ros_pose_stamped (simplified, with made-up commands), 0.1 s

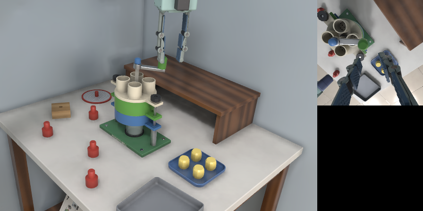R 629 -67 288, -1 1 -100, 92 -39 -1, 42. Base. Camera -9 -680 607, 62 63 -48, 73 -68 6
pose: {position: {x: 0.6292, y: -0.0673, z: 0.2884}, orientation: {x: -0.834, y: -0.552, z: 0.000, w: 0.005}}
gripper: {position: 0.0422}
base: {forward: 0.0000, left: 0.0000, turn_left: 0.000}

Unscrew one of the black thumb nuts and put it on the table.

pose: {position: {x: 0.6047, y: -0.0714, z: 0.2744}, orientation: {x: -0.931, y: -0.366, z: 0.003, w: 0.003}}
base: {forward: 0.0000, left: -0.0002, turn_left: 0.000}
